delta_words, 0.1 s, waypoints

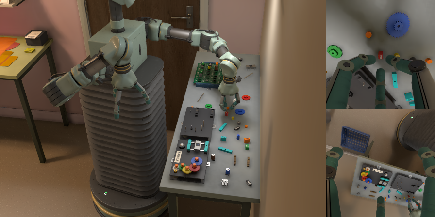R -177 844 1202, 0 100 0, 38 0 93, 142, tips 0 -82 147, 71 41 147, -71 41 147. L 267 1110 1524, -1 100 0, 98 1 -22, 23, tips 0 20 147, 17 -10 147, -17 -10 146. Base. Camera 1164, -3 59 81, 100 4 0

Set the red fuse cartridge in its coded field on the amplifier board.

R right 0 tipaway 0t500500500 L down 3 away 1 tipaway 0 open 1t500500500i499500499m500500499 B500500499
